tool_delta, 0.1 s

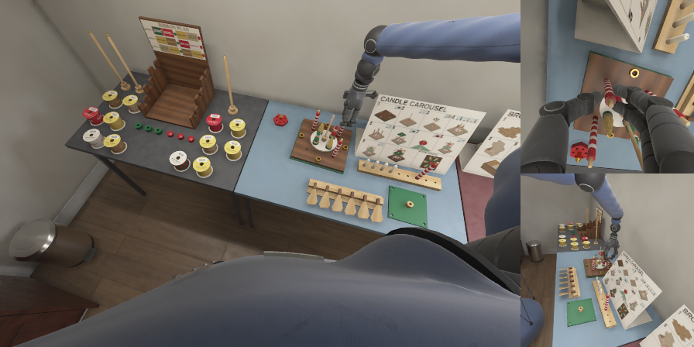R 398 787 721, 0 100 -6, -12 -6 -99, 16, tips 0 -20 176, 15 19 178, -15 19 178. Base. Camera 931, 0 88 48, 100 0 0

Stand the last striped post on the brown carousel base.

R500501477500500500500t500501500i500501500m500500500 B500500500
